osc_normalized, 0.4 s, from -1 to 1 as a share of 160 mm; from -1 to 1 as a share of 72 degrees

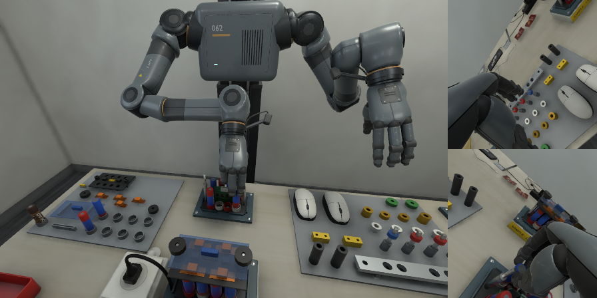R 493 22 834, 3 -1 -100, 100 0 3, 10, tips 16 32 123, 25 59 125, 6 59 124, -14 43 56. L 437 346 947, -13 27 -96, -98 11 16, 96, tips 17 13 122, 29 -106 123, 6 -107 125, -18 -107 121. Base. Camera 885 37 1190, -85 -10 -52, -11 99 -2

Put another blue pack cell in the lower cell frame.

[0.001, 0.000, -0.061, -0.005, -0.004, 0.000, 1.00, 0.000, 0.000, 0.000, 0.000, 0.000, 0.000, 0.000, 0.000, 0.000, 0.000, 0.000, 0.000, 0.000, 0.000, 0.000, 0.000, 0.000, 0.000, -1.00, 0.000, 0.000, 0.000, 0.000, 0.000, 0.000, 0.000, 0.000, 0.000, 0.000, 0.000, 0.000, 0.000, 0.000, 0.000]
